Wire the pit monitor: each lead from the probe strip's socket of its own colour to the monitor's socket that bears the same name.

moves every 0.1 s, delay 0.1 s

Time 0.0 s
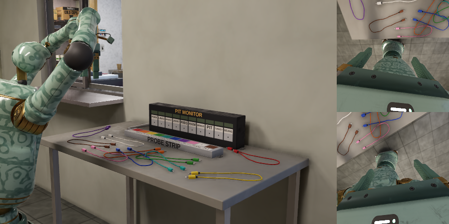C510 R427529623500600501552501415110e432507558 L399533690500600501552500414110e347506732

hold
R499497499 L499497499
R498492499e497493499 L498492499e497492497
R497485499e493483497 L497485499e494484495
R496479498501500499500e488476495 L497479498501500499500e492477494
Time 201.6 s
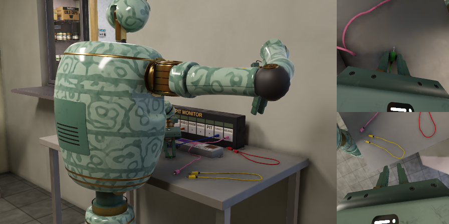C510 R581557577484595525583500555023e570522496 L506619652510587451402501481023e432557695

hold
hold
hold
hold
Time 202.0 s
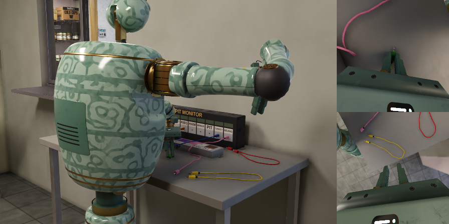C510 R581557577484595525583500555023e570522496 L506619652510587451402501481011e431557695

hold
L500496500
L500488500501499500500
L502474503502496502500
L504466507503492504500
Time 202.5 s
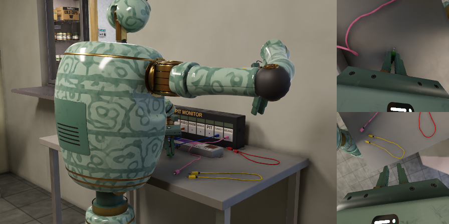C510 R581557578484595525583500555023e570522496 L507616652511587452402501479011e431555696

L506467512504487505500
L507472514504484505500
L507476515504483505500
L507478515505483505500
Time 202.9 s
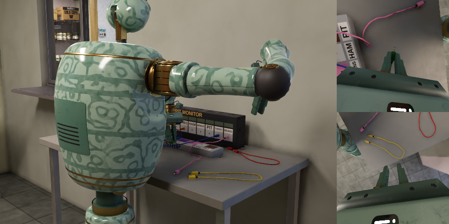C510 R581557577484595525583500555023e570522496 L509602657513590460408496460011e432546699

L507479515505482505500
L508479515505482504500
L508479516504482503500
L507479516504482503500
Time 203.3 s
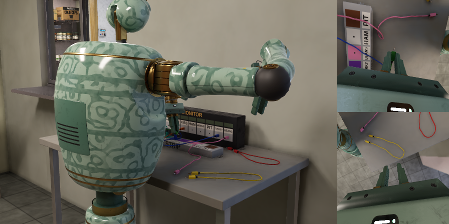C510 R581557577484595525583500555023e570522496 L513593664517594470423494437011e434537701

L507480516504482503500
L508482516504482502500
L509485518504482502500
L510489520504482501500
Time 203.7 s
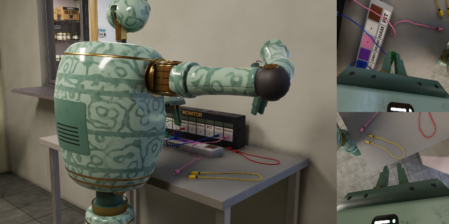C510 R581557577484595525583500555023e570522496 L516585672520596482446496416011e435528701

L511493523504481500500
L511496524504481500500
L512497525503481500500
L512497525503482499500
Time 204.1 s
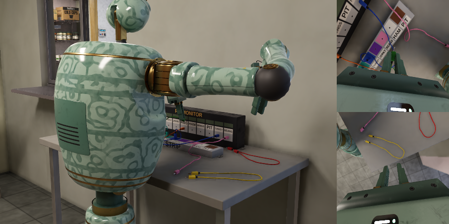C510 R581557577484596525583500555023e570522496 L522583682523597493471500404011e438525701

L512497525504482498500
L512498525504481497500
L512498525503481497500
L511497525502482497500e507494498
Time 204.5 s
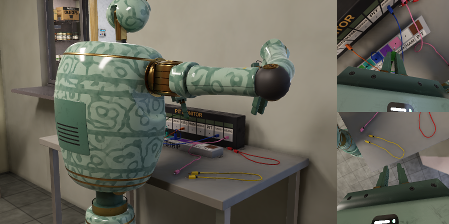C510 R581557577484596525583500555023e570522496 L526582692527596503495505400011e440524701

L511497525503482496500
L512499524503482495500
L510504521502482495500
L509508517502482495500
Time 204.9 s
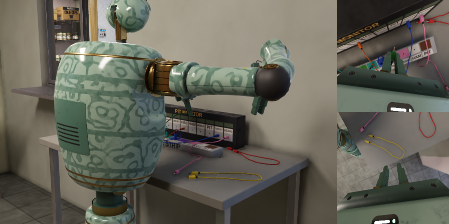C510 R581557577484596525583500555023e570522496 L532582703530594515526507404011e443522699

L508513514502482494500
L507517510502482494500
L505521508502482493500
L505523507502483493500
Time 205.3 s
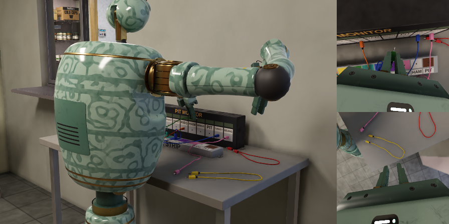C510 R581557577484596525583500555023e570522496 L535588708532591525549506413011e445525699

L505523507502485493500
L504524506501486493500
L504523505501489494500
L505522506501493496500
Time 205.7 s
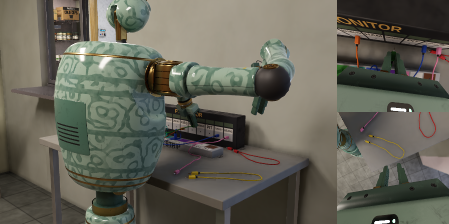C510 R581557577484596525583500555023e570522496 L537598711535587534567502426011e448531697

L504519505500496498500
L503515503500498499500
L502508502
hold
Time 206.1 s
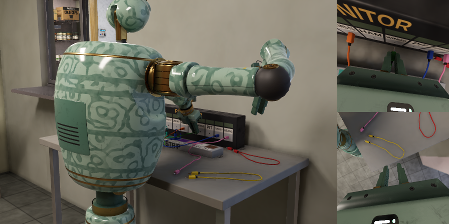C510 R581557578484596525583500555023e570522496 L539606713535586536571500430011e450537696

hold
hold
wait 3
L501499503e503496500
L503499505
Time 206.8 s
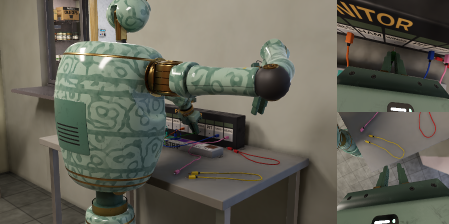C510 R581557577484595525583500555023e570522496 L539606713536586536571500430011e451537695

L503499505
L503500504
L503500503
L503499504
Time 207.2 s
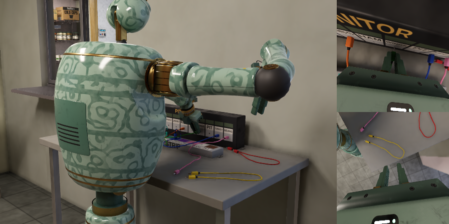C510 R581557577484596525583500555023e570523496 L541606715535586536571500430011e452537695

L503499504
L503500503
hold
hold
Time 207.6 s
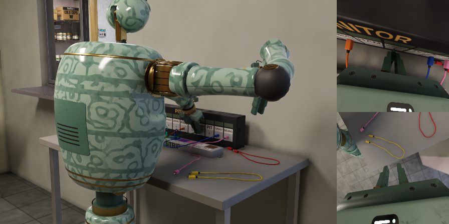C510 R581557577484595525583500555023e570523496 L542606717535586536571500430011e453537694

L501499501
hold
L501499502
L503499504
L506499507501499499500
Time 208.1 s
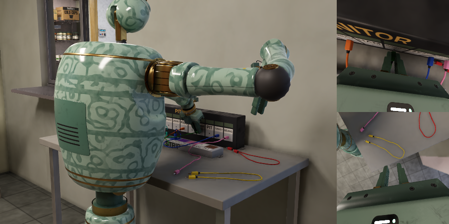C510 R581557577484595525583500555023e570523496 L542606717535587536571500430011e454537694

L507499508
L507499509502500498500
L506499507
hold
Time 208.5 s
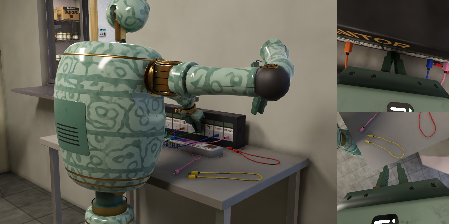C510 R581557577484595525583500555023e570522496 L543606718535586536571500430011e455538693

hold
L503499505
L502499503
L501499501
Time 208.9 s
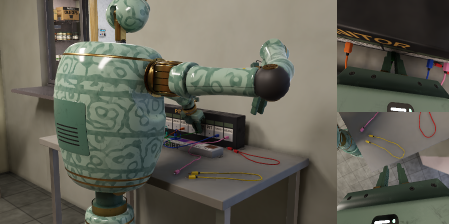C510 R581557577484595525583500555023e570523496 L543606718536586536571500430011e455538693

L500499500501500499512
hold
hold
hold
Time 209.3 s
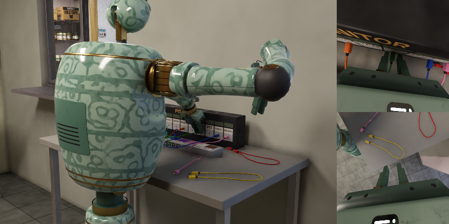C510 R581557577484595525583500555023e570522496 L544606718536586537571500430023e454538694

L499498499
L498492499
L498484499500501501500
L497473497500504503500
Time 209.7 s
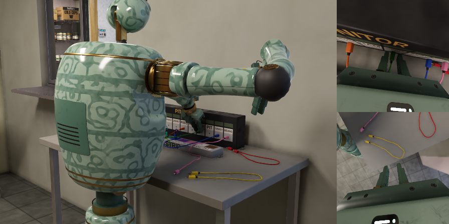C510 R581557578484595525583500555023e570523496 L543604718536586537571500430023e454537694

L495464494500508505500
L493463492501512507500
L492467491501515509500
L492472489500516510500e497479502
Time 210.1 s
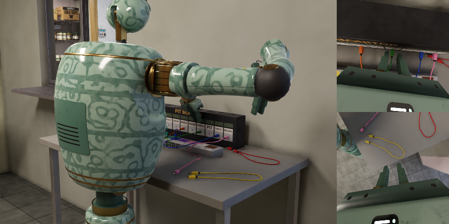C510 R581557577484595525583500555023e570522496 L540588714533589532558508419023e450527697

L492476488499516510500
L493482484499517509500
L493488480499518509500
L493495475499517509500
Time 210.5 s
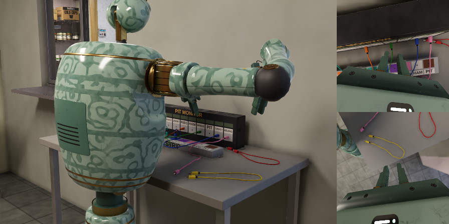C510 R581557577484595525583500555023e570523496 L537580708528593524535514407023e450521697

L493499472499517508500
L493501470499518507500
L493502470499518507500
L493502470498517507500
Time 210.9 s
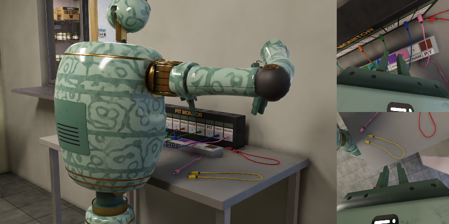C510 R581557577484595525583500555023e570523496 L534581697523596518511515402023e450521697

L493502469498518507500
L493502469498518506500
L493502470497518506500
L493502470497518505500
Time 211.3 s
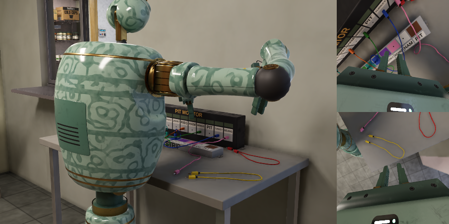C510 R581557577484595525583500555023e570523496 L531582684517598510483513402023e451521696

L492502469497518505500
L492502469496518505500
L493502470496518504500
L493502470496518504500
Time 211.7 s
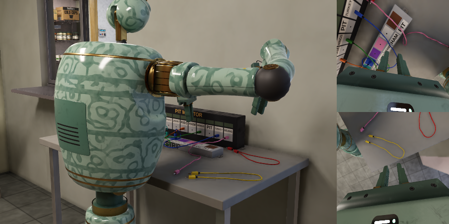C510 R581557577484595525583500555023e570523496 L528583671512599501457506410023e453521695

L493503469496518504500
L493503469496519503500
L493503469495519502500
L493503470495518502500
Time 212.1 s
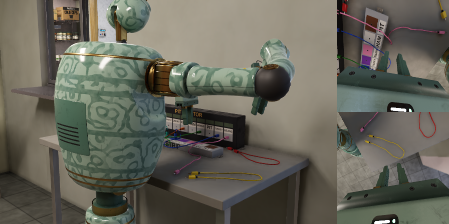C510 R581557577484595525583500555023e570523496 L525584656505600492431498428023e457524693

L492504470495518502500
L493504470495518502500
L493504470494518501500
L493504470494518501500
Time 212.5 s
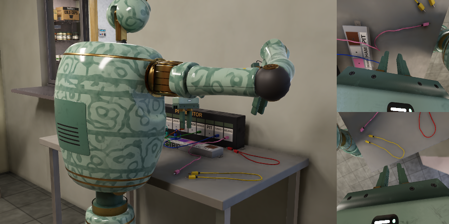C510 R581557577484595525583500555023e570523496 L522586644499599484414491449023e461528691

L492503470494518500500
L492503470493518500500
L493503470493518500500
L493504470493518499500
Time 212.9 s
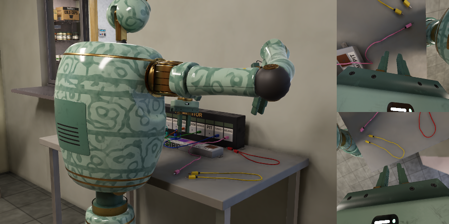C510 R581557577484596525583500555023e570523496 L518588631493597476404487475023e464533688

L493504470493517499500
L493504470492517499500
L493504470492517498500
L493507472492517497500
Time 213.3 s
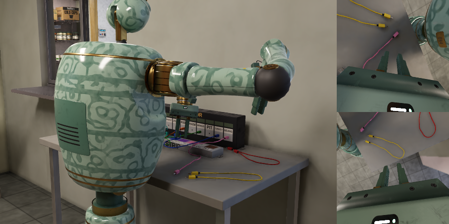C510 R581557577484596525583500555023e570523496 L516590618487594468401488502023e468539684

L493510474492517497500
L494514476492517497500
L495516478491516497500
L495518482492515497500
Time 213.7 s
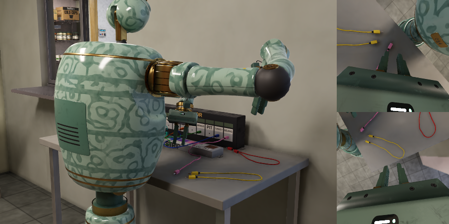C510 R581557577484596525583500555023e570523496 L513595609483591461404493526023e470546680

L495517485493513497500
L497513490495509497500
L498508493496506498500
hold
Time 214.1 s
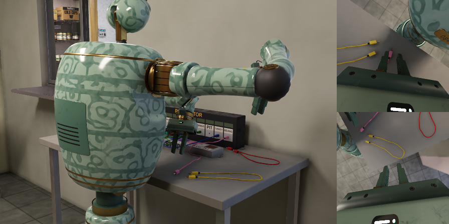C510 R581557577484595525583500555023e570523496 L512601603479587456410500543023e469556675

hold
hold
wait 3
L500507499500502500500
L500516499500503500500
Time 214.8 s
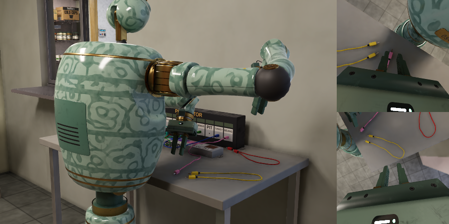C510 R581557577484595525583500555023e570523496 L512602603479587455410500543023e469557675

L500525499500505500500
L500530500501506499500
L499527499501505499500
L499520499
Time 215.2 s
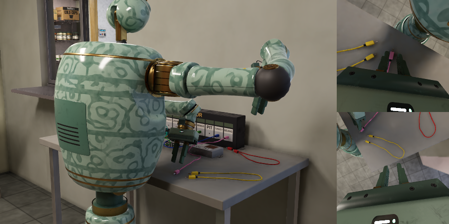C510 R581557577484596525583500555023e570523496 L512613602475587458414500550023e469563671

L500516500500501500500
L500513500
L499509500
L499504500
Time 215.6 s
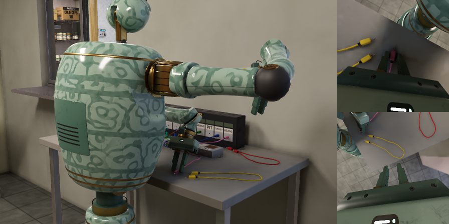C510 R581557577484595525583500555023e570523496 L512619602475587458414500552023e468566669

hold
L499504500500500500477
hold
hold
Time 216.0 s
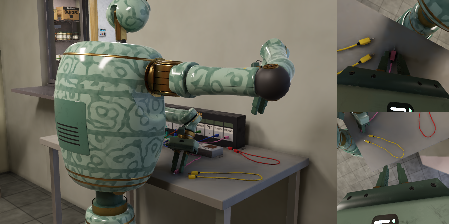C510 R581557577484596525583500555023e570522496 L512619602475587457414500552011e468566669

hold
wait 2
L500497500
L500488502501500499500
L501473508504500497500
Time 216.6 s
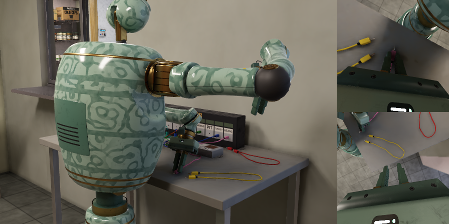C510 R581557577484595525583500555023e570523496 L512618602475587458414500552011e468566669

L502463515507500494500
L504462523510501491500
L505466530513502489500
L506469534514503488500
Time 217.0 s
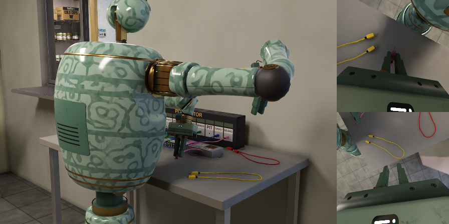C510 R581557577484595525583500555023e570523496 L514602612487595471415504553011e469552678

L506472536514503487500
L506476538515502488500e491476516
L506480539515502488500
L507485541515502488500
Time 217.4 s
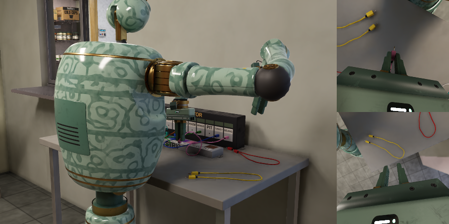C510 R581557577484595525583500555023e570522496 L516592626502599490418508557011e466543684

L507489544515502488500
L507491546516502488500
L506491546516502488500
L506491545516502488500
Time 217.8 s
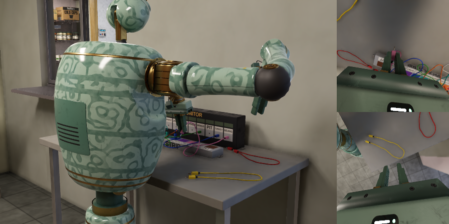C510 R581557577483595525583500555023e570522496 L520588645521597511421509561011e459538691

L506491545516502489500
L507491545516502489500e478506509
L507491545516502488500
L507495543516501488500
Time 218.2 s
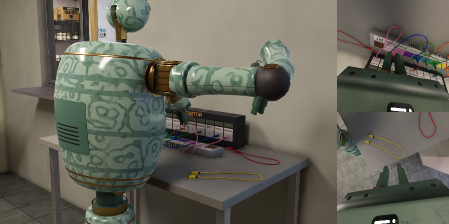C510 R581557577484595525583500555023e570522496 L523584664537587532425508566011e450538695

L508501539517501489500
L511509533517501489500
L513517527516502489500
L514524521515501489500
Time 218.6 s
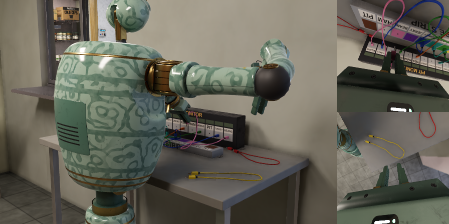C510 R581557577484595525583500555023e570522496 L528586682552568552428503569011e441545697

L513528516514501490500
L511527511511501493500
L508524507508501495500
L505521504505501496500
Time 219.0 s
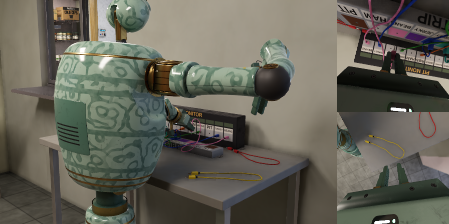C510 R581557577484596525583500555023e570522496 L533596687559553561428500570011e441552694

L502517502
L500510501
L500504499500500500500
hold
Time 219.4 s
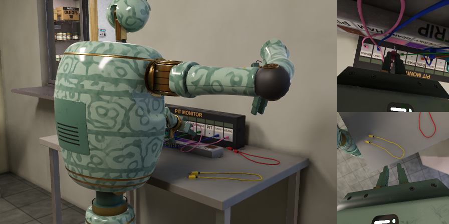C510 R581557577484596525583500555023e570522496 L533602688561549562429500570011e442556693

hold
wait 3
L499503500
L499506500
L499507500
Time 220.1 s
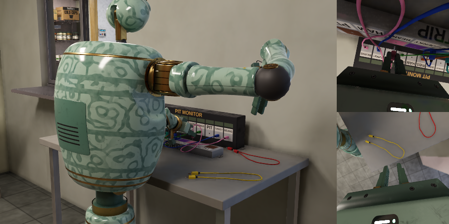C510 R581557577484595525583500555023e570522496 L533603688561549562429500570011e442556692

L499505500
L499505500
L499505500
L500505500
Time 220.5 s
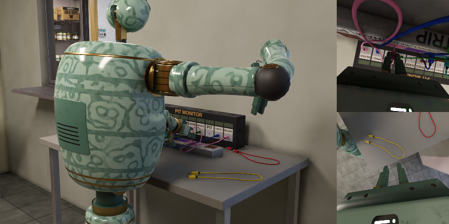C510 R581557577484595525583500555023e570522496 L533606688561549562429500570011e442557692

L499506499
hold
hold
hold
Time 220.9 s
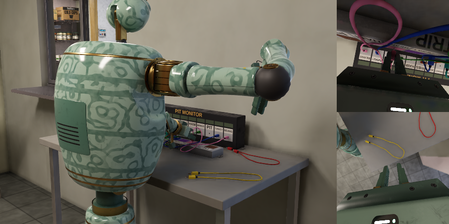C510 R581557577484595525583500555023e570522496 L534607688561548562429500570011e442558692

L499505499499500501500
L498509499498500502500
L498511499
L498513499
L498515499497500503500
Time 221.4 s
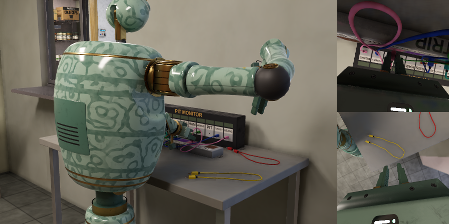C510 R581557577484595525583500555023e570522496 L534608688561548563429500570011e442558691

L499513499
hold
hold
hold
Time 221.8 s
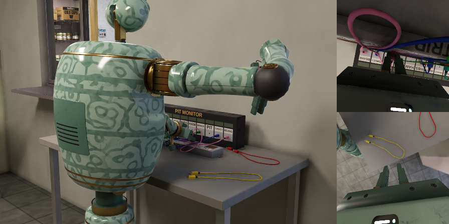C510 R581557577484595525583500555023e570522496 L533609688561548563429500570011e442559691

L499509499
L499506499
L499503499
L499500500498500502512
L499500500498500502500
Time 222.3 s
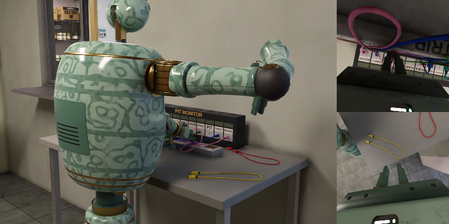C510 R581557577484595525583500555023e570522496 L533609688561549562429500570011e442559691

hold
hold
L499499499
L496495496e500497502
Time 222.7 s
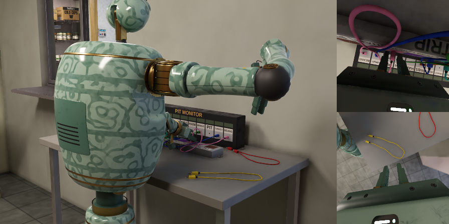C510 R581557577484595525583500555023e570522496 L533609688560551561429500570023e442558691

L492490491499500499500
L485481484496499498500
L481474479493497497500
L480471480489495495500
